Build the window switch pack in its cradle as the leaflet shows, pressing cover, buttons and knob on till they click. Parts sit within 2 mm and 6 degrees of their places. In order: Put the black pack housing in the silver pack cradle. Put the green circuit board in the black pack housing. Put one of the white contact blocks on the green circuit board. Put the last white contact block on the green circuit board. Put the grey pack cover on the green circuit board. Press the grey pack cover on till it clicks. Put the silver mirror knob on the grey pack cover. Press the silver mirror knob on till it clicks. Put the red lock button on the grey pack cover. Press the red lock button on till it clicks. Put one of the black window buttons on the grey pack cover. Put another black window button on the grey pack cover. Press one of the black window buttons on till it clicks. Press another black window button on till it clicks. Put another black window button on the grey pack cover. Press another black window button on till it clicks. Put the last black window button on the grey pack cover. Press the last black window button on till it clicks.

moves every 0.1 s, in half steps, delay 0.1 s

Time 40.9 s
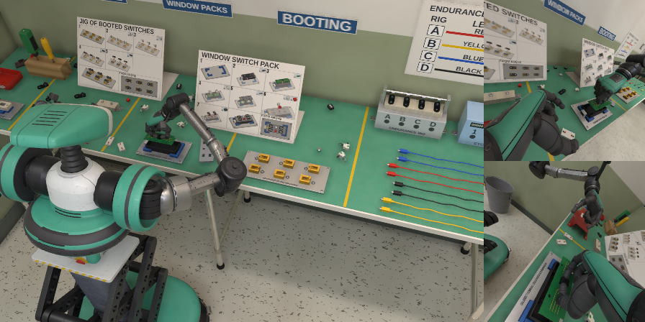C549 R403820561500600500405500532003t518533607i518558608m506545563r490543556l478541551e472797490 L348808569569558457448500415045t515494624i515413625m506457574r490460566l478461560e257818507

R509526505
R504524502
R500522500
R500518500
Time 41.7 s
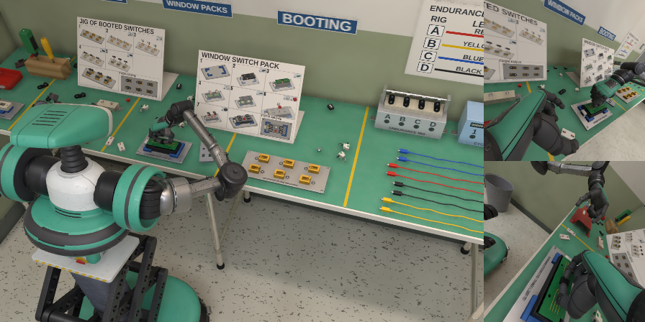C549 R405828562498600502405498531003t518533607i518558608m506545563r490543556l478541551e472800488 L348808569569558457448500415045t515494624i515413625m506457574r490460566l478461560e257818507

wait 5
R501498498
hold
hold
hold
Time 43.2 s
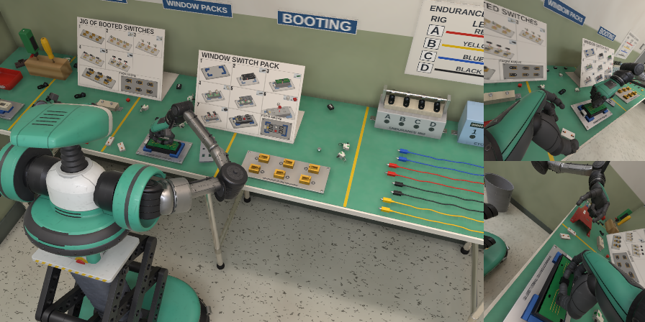C549 R405829562498600502405498531003t517533607i518558608m506545563r490543556l478541551e472800488 L348808569569558457448500415045t515494624i515413625m506457574r490460566l478461560e257818507

R501506498
R501508498
R500510500
R500498500
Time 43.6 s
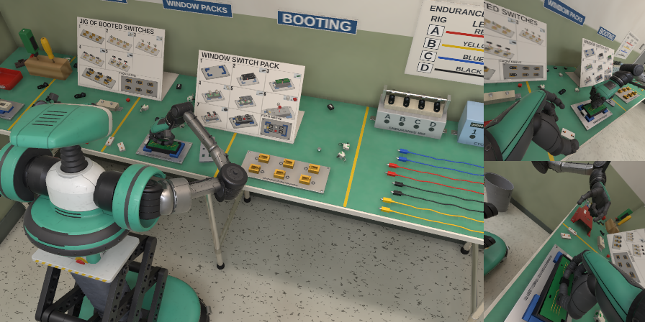C549 R405831562498600502405498531003t517533607i518558608m506545563r490543556l478541551e472801488 L348808569569558457448500415045t515494624i515413625m506457574r490460566l478461560e257818507

hold
hold
hold
hold
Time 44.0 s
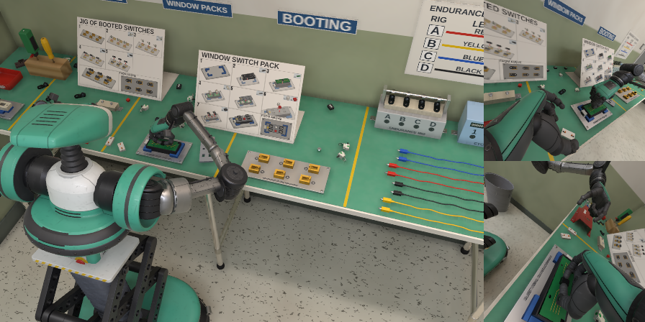C549 R405830561498600502405498531003t517533607i518558608m506545563r490543556l478541551e472800488 L348808569569558457448500415045t515494624i515413625m506457574r490460566l478461560e257818507

hold
hold
R500494500
R500490500
R500490500502498501500
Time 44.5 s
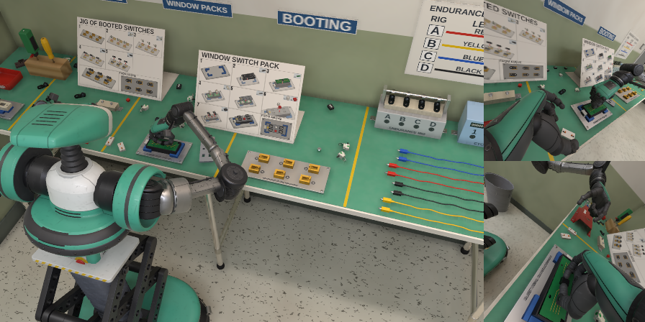C549 R405829562498600502405498531003t517533607i518558608m506545563r490543556l478541551e472800488 L348808569569558457448500415045t515494624i515413625m506457574r490460566l478461560e257818507

R497496501504498502500
R497498501504500500500
hold
R500502500
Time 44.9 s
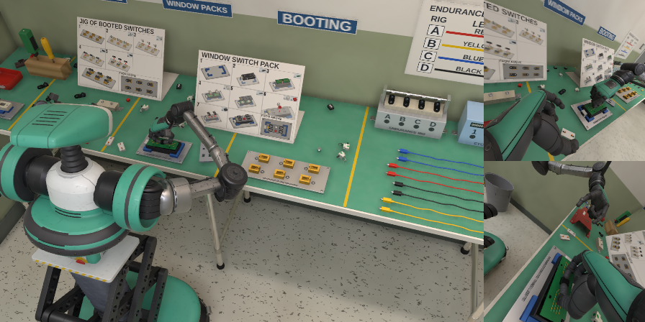C549 R404828562498600504405497530003t517533607i518558608m506545563r490543556l478541551e472800488 L348808569569558457448500415045t515494624i515413625m506457574r490460566l478461560e257818507

R500506500
R500508500
R500508500
R500508500
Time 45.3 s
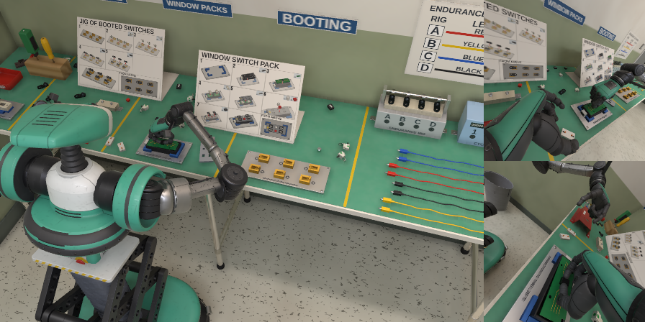C549 R404829562498600504405497530003t517533607i518558608m506545563r490543556l478541551e472801487 L348808569569558457448500415045t515494624i515413625m506457574r490460566l478461560e257818507

R500510500
R500510500
R500500500
hold
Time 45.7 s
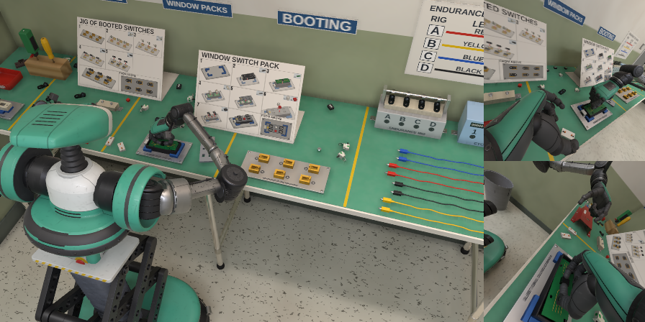C549 R404831562499600504405497531004t517533607i518558608m506545563r490543556l478541551e472801487 L348808569569558457448500415045t515494624i515413625m506457574r490460566l478461560e257818507

hold
hold
hold
R500498500
hold
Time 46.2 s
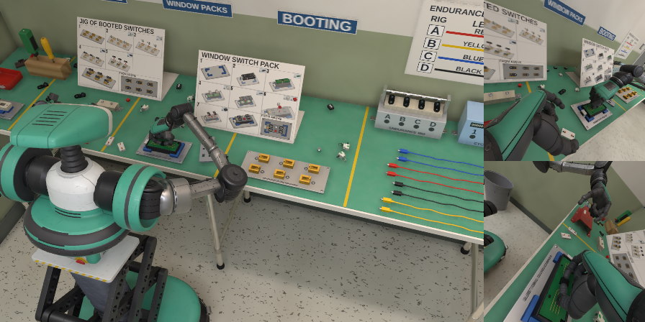C549 R404830562498600504405497531004t517533607i518557608m506545563r490543556l478541551e472801487 L348808569569558457448500415045t515494624i515413625m506457574r490460566l478461560e257818507

R500494500
R500490500
R500488500
R501490498
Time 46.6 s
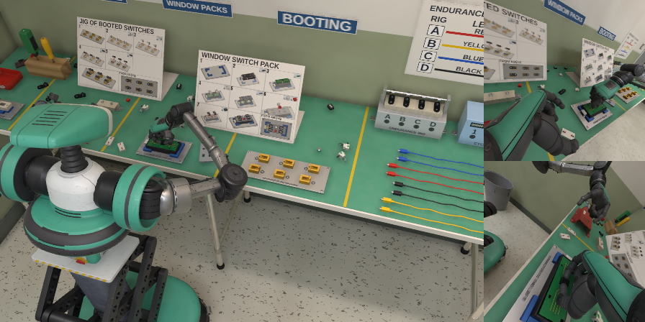C549 R404829562498600504405497531004t517533607i518557608m506545563r490543556l478541551e472800488 L348808569569558457448500415045t515494624i515413625m506457574r490460566l478461560e257818507

hold
R502498496499498502500
hold
R500502500500500500500
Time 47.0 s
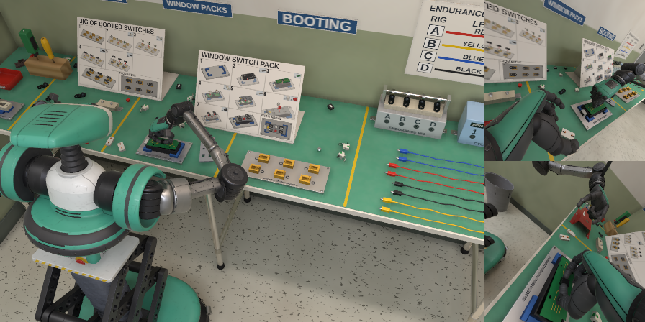C549 R405828561497600504405496530004t517533607i518557608m506545563r490543556l478541551e473800487 L348808569569558457448500415045t515494624i515413625m506457574r490460566l478461560e257818507

R500504500
R500506500
R500508500
R500508500
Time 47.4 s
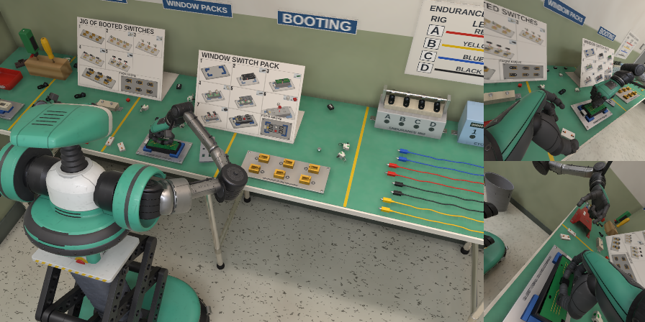C549 R405829562498600504405496530004t517533607i518557608m506545563r490543556l478541551e472801487 L348808569569558457448500415045t515494624i515413625m506457574r490460566l478461560e257818507

R500510500
R500500500
hold
Rt501508496i502490494
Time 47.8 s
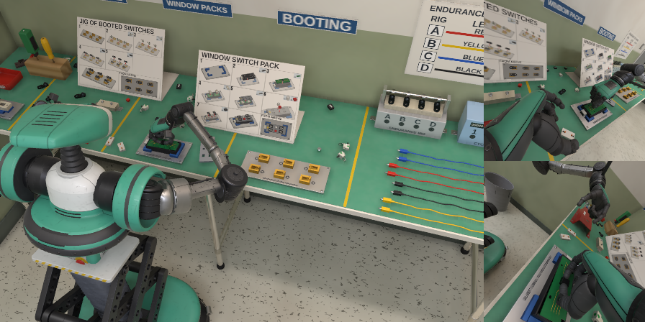C549 R405829562498600504405497530004t517533607i518557608m506545563r490543556l478541551e472801487 L348808569569558457448499415045t515494624i515413625m506457574r490460566l478461560e257818507

hold
hold
hold
R501498498
R501496498
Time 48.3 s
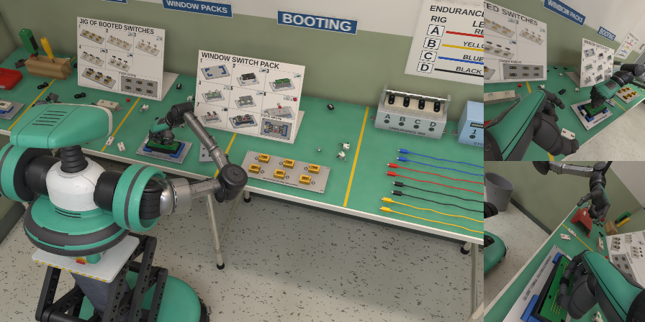C549 R405829562498600504405497530004t517533607i518557608m506545563r490543556l478541551e472801487 L348808569569558457448500415045t515494624i515413625m506457574r490460566l478461560e257818507

R500494500
R497496501502504501500
R496498500
hold
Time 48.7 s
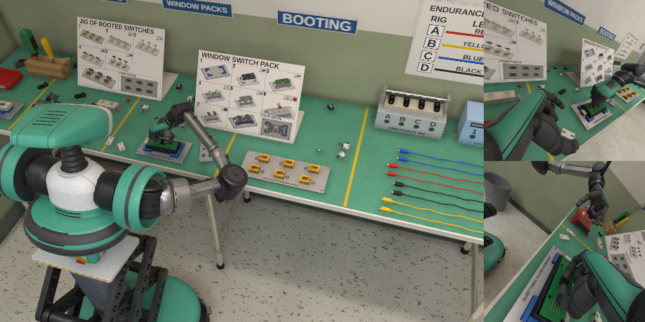C549 R404829562497600505405496532004t517533607i518557608m506545563r490543556l478541551e473801487 L348808569569558457448500415045t515494624i515413625m506457574r490460566l478461560e257818507

R498500499
R500504500
R500506500
R500508500
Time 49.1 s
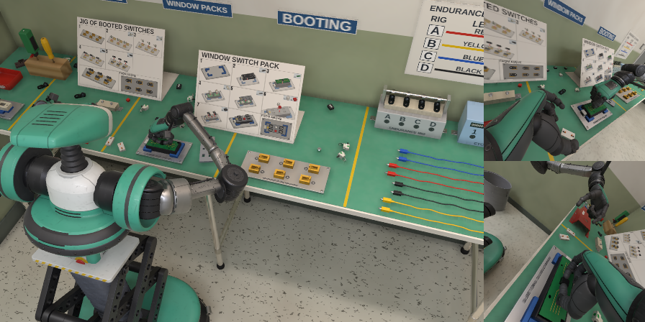C549 R404829562497600505405496532004t517533607i518557608m506545563r490543556l478541551e473801487 L348808569569558457448500415045t515494624i515413625m506457574r490460566l478461560e257818507

R498508499
R498508499
R500506500
R500506500
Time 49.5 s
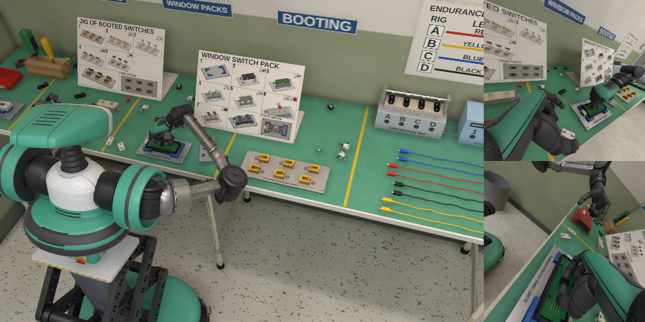C549 R404831562497600505405496532004t517533607i518557608m506545563r490543556l478541551e472802486 L348808569569558457448500415045t515494624i515413625m506457574r490460566l478461560e257818507

R500506500
R500506500
R500504500t501508496i502491495
R501504498
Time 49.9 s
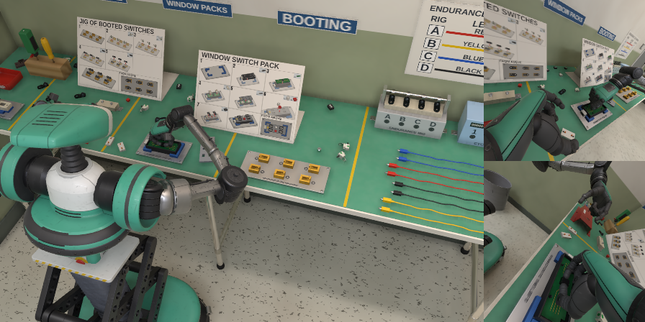C549 R404832562497600505405496532004t517533607i518557608m506545563r490543556l478541551e472802486 L348808569569558457448500415045t515494624i515413625m506457574r490460566l478461560e257818507

R501506498
R500508500
R500500500
hold
hold
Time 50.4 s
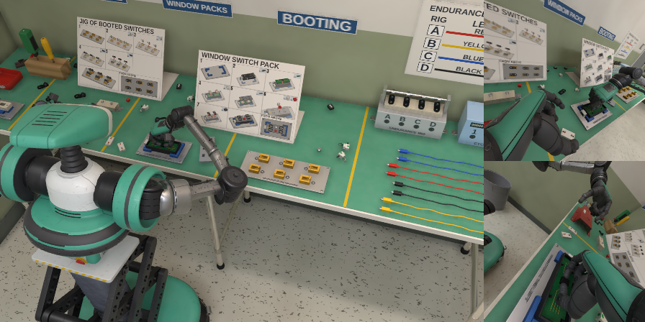C549 R404832562497600505405496532004t517533607i519557608m506545563r490543556l478541551e472802486 L348808569569558457448500415045t515494624i515413625m506457574r490460566l478461560e257818507

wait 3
Rt501505497i501494497 Lt500502500i500497500
Rt500501500i500499500
Rt500499500i500501500 Lt500502500
Rt500498500i500502500
Rt500497500i500502499
Rt500497500i500503500
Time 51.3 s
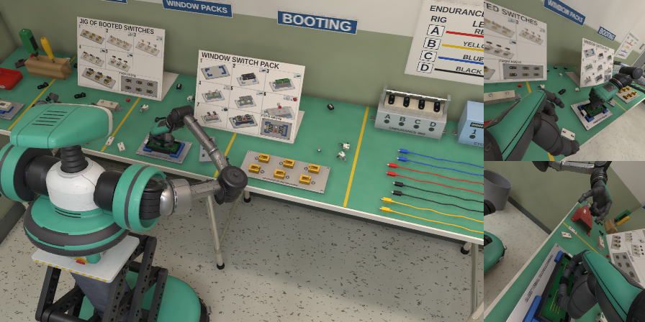C549 R404832562497600505405496532006t518531607i519559608m506545563r490543556l478541551e472802486 L348808569569558457448500415048t515496624i515410625m506457574r490460566l478461560e257818507

Rt499493500i499507500m500499503r500499502l500499501
Rt499493500m500498507r500499504l500499503
Rm500498507r500497505l501497504
Rt500497500i499502500m500499507r500499506l501499505
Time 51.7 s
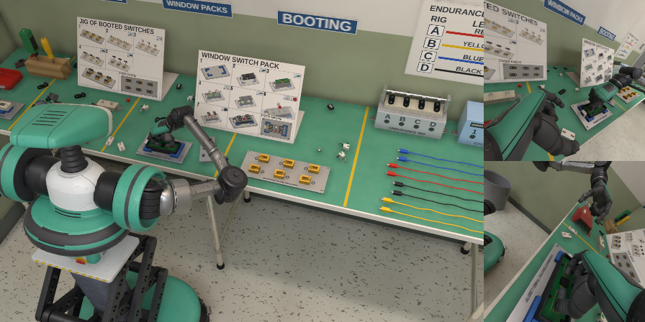C549 R404832562497600505405496532016t517524606i518566608m506543569r490541559l478540554e472802486 L348808569569558457448500415048t515496624i515410625m506457574r490460566l478461560e257818507

R500496500t500499500m500500505
R501492498r500500504l500500503
R496480498t500502500 L502492508
R489460499498496499500t500504500r500500502l500500502 L509472525
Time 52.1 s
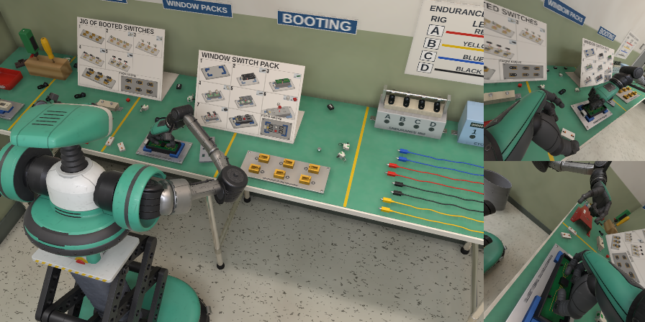C549 R404831562497600505405496532017t517523607i517567608m506543573r490540565l478539558e472802487 L348808570569558457448500415048t515496624i515410625m506457574r490460566l478461560e257818508

R470448500498490499500m500500501 L515450544
R445452501496480498500r500500501 L518438559500502500500
R428468500495472497500 L520434565
R420482501495470497500 L520436560
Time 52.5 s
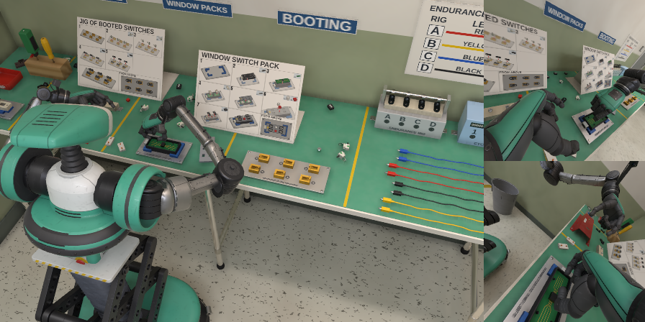C549 R394821561498600502402498519013t517527606i517567608m506543574r490540566l478539559e467799496 L351796581569558456447499415048t515496624i515410625m506457574r490460566l478461560e261812523

R426492499497474496500 L518444552
R436498498497480496500 L514454541
R453500500498486499500 L512464529
R476502499 L506482514
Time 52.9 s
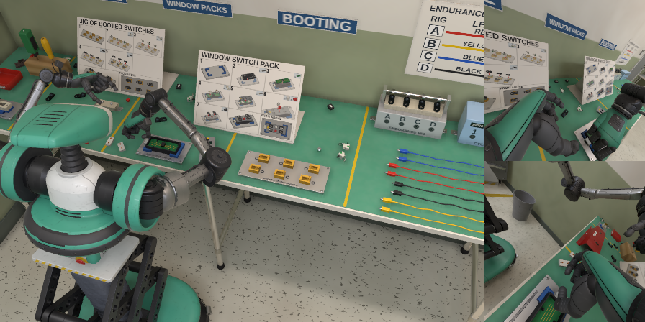C549 R381821561500600499400500504013t517527606i517567608m506543574r490540566l478539559e457798506 L354786590569558456447499415048t515496624i515410625m506457574r490460566l478461560e267807534

R494500499 L503494504500500500500
L500500500
hold
R493502501500496500500t500495500i500505500
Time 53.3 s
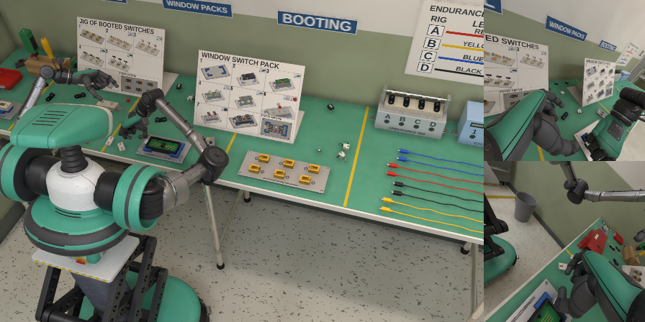C549 R380821561500600499400500503013t517527606i517567608m506543574r490540566l478539559e457798506 L355786591569558456447499415048t515496624i515410625m506457574r490460566l478461560e268807534

R477506506500486500500i499505500
R460510511500478500500t500495500
R452512513500472500500
R451514511501468498500e448488534
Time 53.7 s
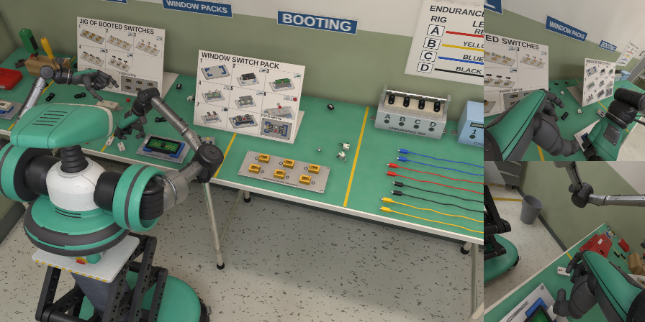C549 R373823563500600499401500489021t517522606i517572608m506543574r490540566l478539559e449798511 L355786591569558456447499415048t515496624i515410625m506457574r490460566l478461560e268807534

R456516511503466499500e447488531
R459518510502468501500e447492527
R464520508500470500500
R470522509500476500500
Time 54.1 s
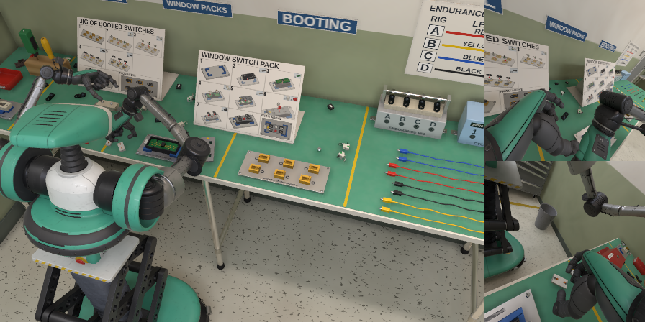C549 R364827565500600500406500466021t517521606i517572608m506543574r490540566l478539559e438796516 L355786591569558456447499415048t515496624i515410625m506457574r490460566l478461560e268807534

R478528507500486500500
R485528503500492500500
R493522501
R498512499
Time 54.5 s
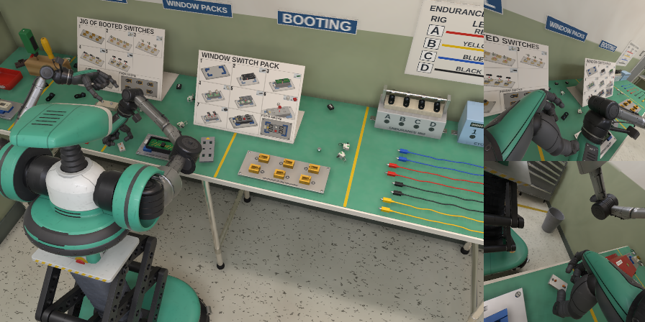C549 R361832566500600499409500459021t517521606i517572608m506543574r490540566l478539559e433797518 L355786591569558456447499415048t515496624i515410625m506457574r490460566l478461560e268807534

R500506500
R500502500
hold
hold
R501508498500502500500
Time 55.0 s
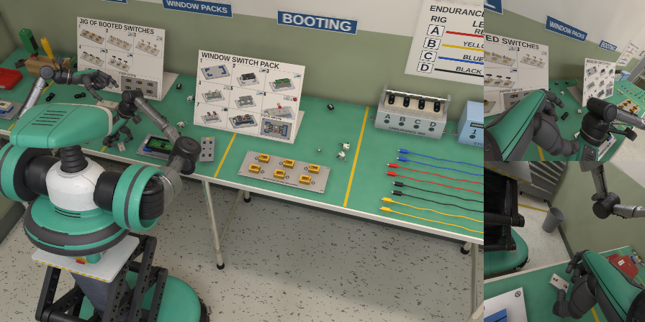C549 R361833566500600500409500459021t517521606i517572608m506543574r490540566l478539559e433798518 L355786591569558456447499415048t515496624i515410625m506457574r490460566l478461560e268807534

R499516497
R499522497
R498520499
R500516500
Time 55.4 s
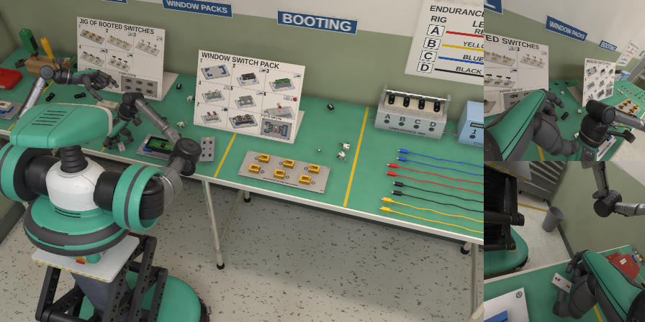C549 R360837566500600499408500460021t517521606i517572608m506543574r490540566l478539559e433800517 L355786591569558456447499415048t515496624i515410625m506457574r490460566l478461560e268807534

R500510500
R501508498
R501508498
Ri500501500
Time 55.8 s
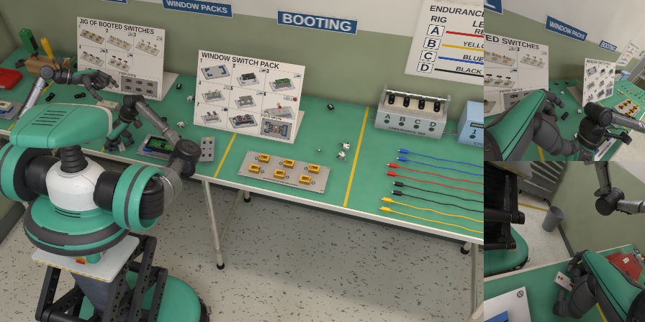C549 R360838566500600499408500460021t517521606i517572607m506543574r490540566l478539559e433800516 L355786591569558456447499415048t515496624i515410625m506457574r490460566l478461560e268807534

hold
hold
R501498498t500505500i500496501
R501492498500500500500
R501490498
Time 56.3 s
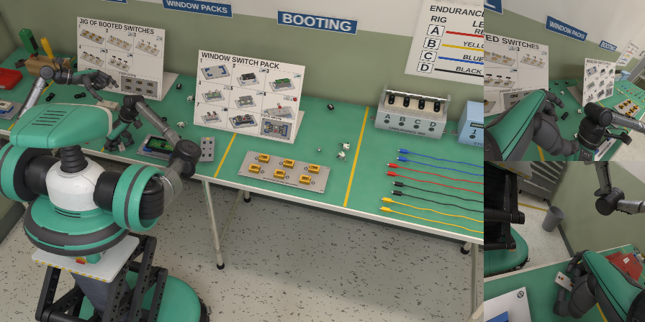C549 R360838566500600499408500460016t517525606i517569608m506543574r490540566l478539559e433800516 L355786591569558456447499415048t515496624i515410625m506457574r490460566l478461560e268807534

Rt500502500i500495500
Ri500495500
Rt500502500i500495500
Rt501503500i501495500
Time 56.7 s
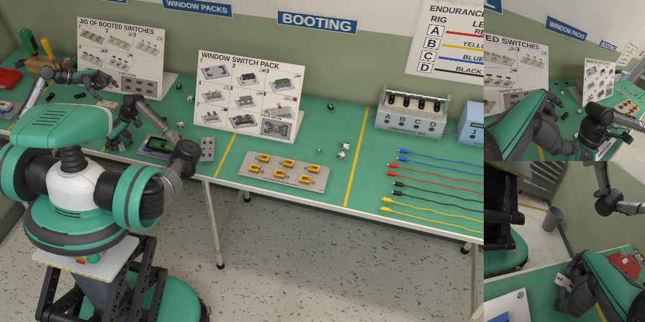C549 R361837566500600499408500460011t517527606i518564608m506543574r490540566l478539559e434800516 L355786591569558456447499415048t515496624i515410625m506457574r490460566l478461560e268807534

R500496500t501503500i501495500
R501480498t501504500i501495500
R505462498500502500500t500501499i500498499
R516444499500508500500t500504497i501496497m500500498r500500498l501500498
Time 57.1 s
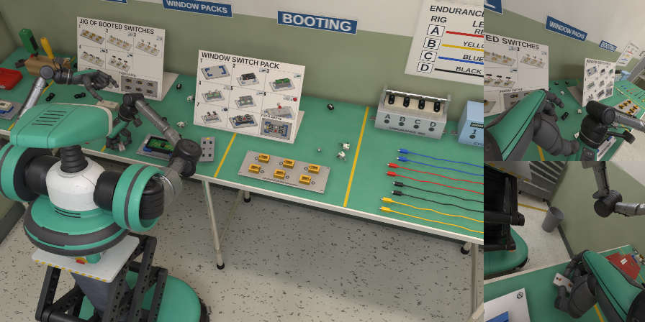C549 R361834566500600499408500461008t518529607i518561609m506543574r490540566l478539559e434799517 L355786591569558456447499415048t515496624i515410625m506457574r490460566l478461560e268807534

R528436499500516500500m500500497r500500497e538476497
R540444496500526500500t500507497i501492496m500500497l501500497
R546456495500532500500i501491496m500500497r500500497
R550470495500534500500t500507497i501490496m500500497r500500497l500500498
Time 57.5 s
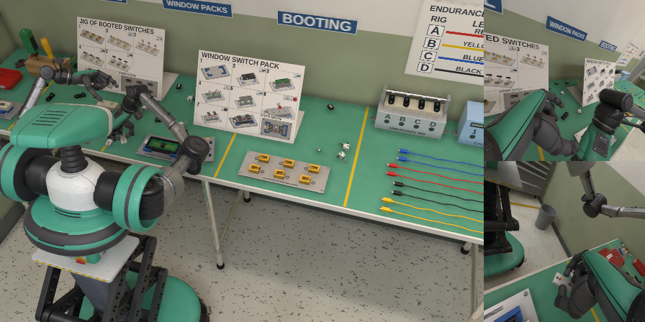C549 R368822565500600500403500476008t518530607i518562608m506543571r490540563l479539556e444796515 L355786591569558456447499415048t515496624i515410625m506457574r490460566l478461560e268807534

R550478495500536500500i502490495m500500497r500500497l500500498
R552486496500536500500t500508496i502489495m500500497r500500497l500500498
R554490497500534500500
R556494496498534499500t500510495i502488494m500500497r500501497l500501498
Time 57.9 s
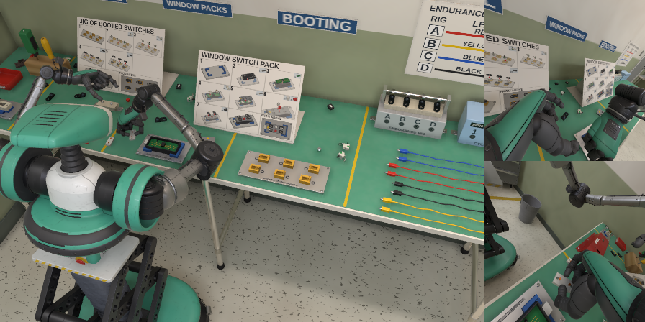C549 R379819565500600500400500502008t518530607i518562609m506543567r490540559l479539554e455796508 L355786591569558456447499415048t515496624i515410625m506457574r490460566l478461560e268807534

R556498496498534499500
R555500495500530500500
R552502496500528500500m500501498r499501499l500501499
R548502496500524500500
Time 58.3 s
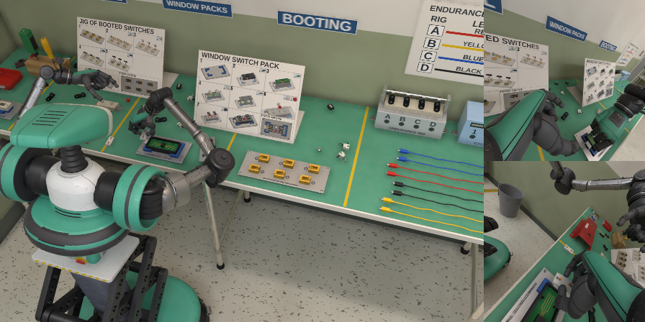C549 R391819564500600500403500524008t518530607i518562609m506544565r490541557l478541552e464797500 L355786591569558456447499415048t515496624i515410625m506457574r490460566l478461560e268807534

R540504496500518500500e529494470
R524502497m500501499r500501499l500501499
R510500498
R502500501500500500500
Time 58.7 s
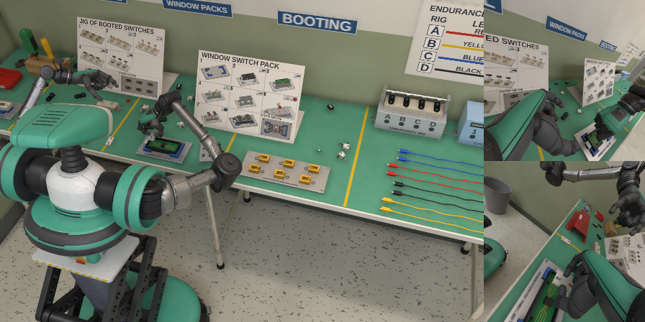C549 R396819563500600500405500532009t518530607i518562609m506545563r490542556l478542551e468797496 L355786591569558456447499415048t515496624i515410625m506457574r490460566l478461560e268807534

hold
hold
hold
R498506504490500502500
R496514507481500506500
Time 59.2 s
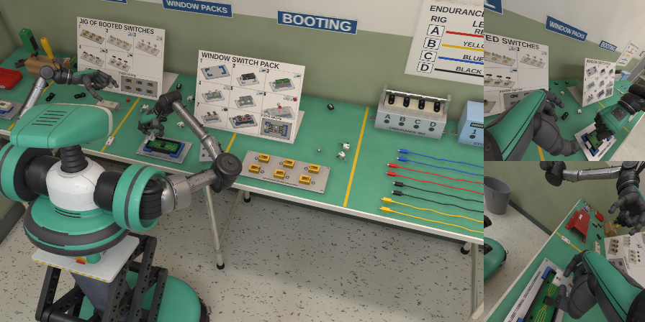C549 R397819563500600499405500532009t518530607i518562609m506545563r490542556l478542551e467797497 L355786591569558456447499415048t515496624i515410625m506457574r490460566l478461560e268807534

R498524508481498506500
R500530504486498504500
R499530502
R498522499
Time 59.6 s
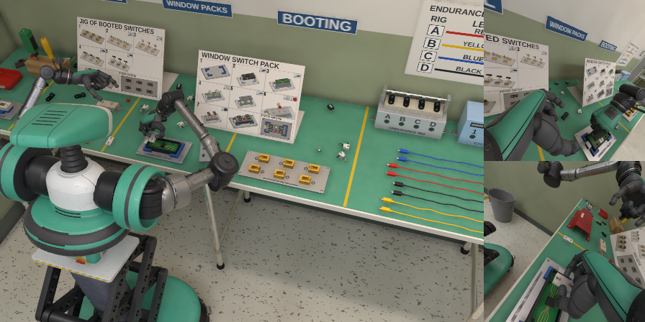C549 R396825564496599487405500531009t518530607i518562609m506545563r490542556l478542551e465799498 L355786591569558456447499415048t515496624i515410625m506457574r490460566l478461560e268807534

R499514497
R501508498
R500504500
R500502500
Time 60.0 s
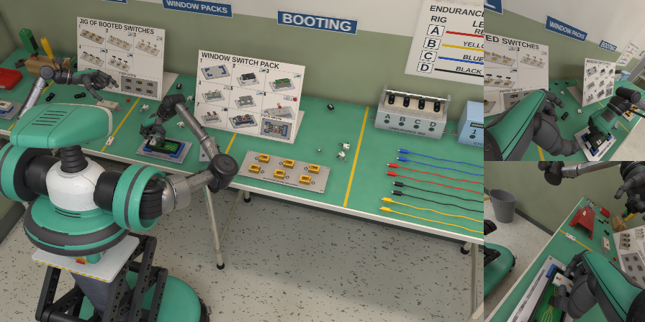C549 R396828564496599487405501531009t518530607i518562609m506545563r490542556l478542551e465800498 L355786591569558456447499415048t515496624i515410625m506457574r490460566l478461560e268807534

hold
R500500500
Rt499509495r500501499
hold
hold
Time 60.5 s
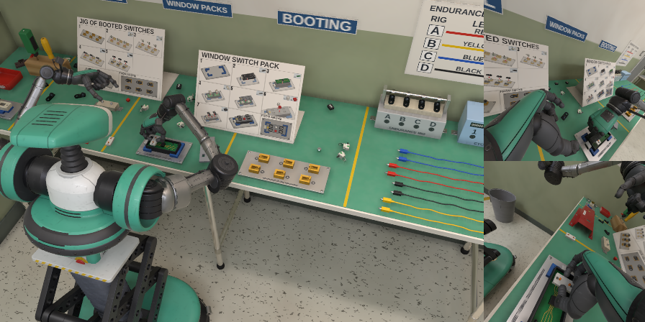C549 R396828564496599487405500531009t518530607i518562609m506545563r490543556l478542551e465800498 L355786591569558456447499415048t515496624i515410625m506457574r490460566l478461560e268807534

hold
R499500497
R499504497
R501506498
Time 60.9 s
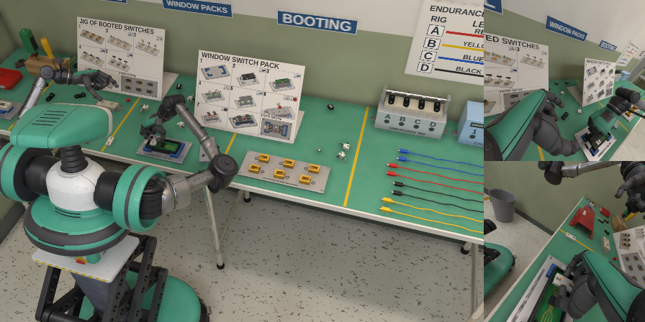C549 R396828564496599487405500531009t517530607i518562609m506545563r490543556l478542551e465800498 L355786591569558456447499415048t515496624i515410625m506457574r490460566l478461560e268807534

R500508500
R500508500
R500508500
R500508500
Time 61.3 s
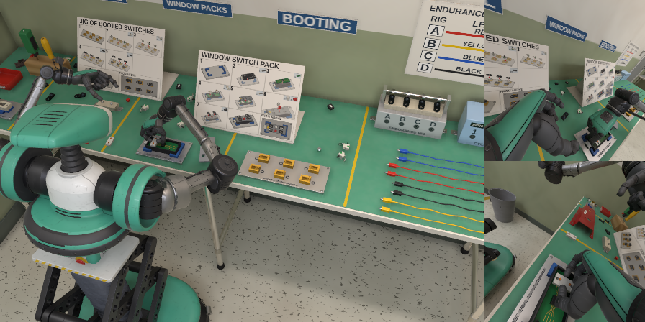C549 R396830564496599487405500531009t518530607i518562609m506545563r490543556l478542551e465801497 L355786591569558456447499415048t515496624i515410625m506457574r490460566l478461560e268807534

R500508500
R500506500
R500500500
hold
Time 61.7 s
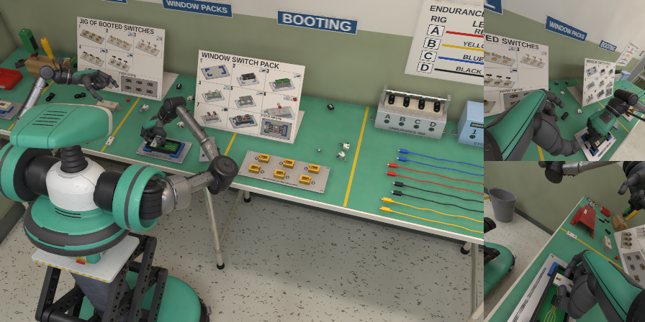C549 R396830564496599488405500531009t518530607i518562609m506545563r490543556l478542551e465801497 L355786591569558456447499415048t515496624i515410625m506457574r490460566l478461560e268807534

hold
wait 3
Rt499505497i501494497
Rt499500500i500499500
Rt500499500i500501500
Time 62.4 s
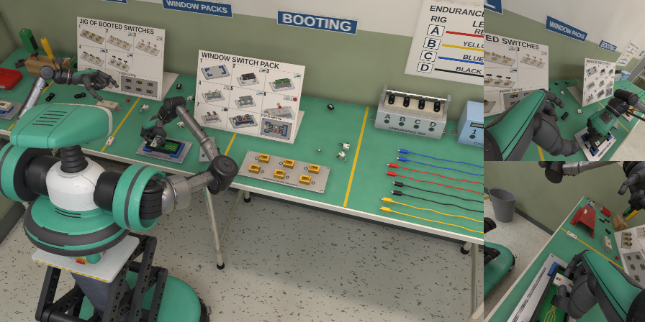C549 R396830564496599487405500531009t517529608i518562609m506545563r490543556l478542551e465801497 L355786591569558456447499415048t515496624i515410625m506457574r490460566l478461560e268807534

Rt500498500i500502500
Rt500497500i500503500
Rt500496500i499504500
Rt500495500i499509500m500499504r500498504l501498502
